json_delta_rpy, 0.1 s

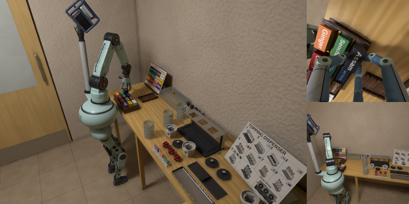R 297 204 89, -8 5 -100, 100 -1 -8, 30, tips 0 -31 147, 18 10 145, -14 10 145. Base. Camera -322 -1663 1130, 37 76 -53, 88 -46 -5

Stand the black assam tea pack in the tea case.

{"arm": {"position": {"x": -0.4, "y": 0.4, "z": -6.0}, "grip": 0.10}}
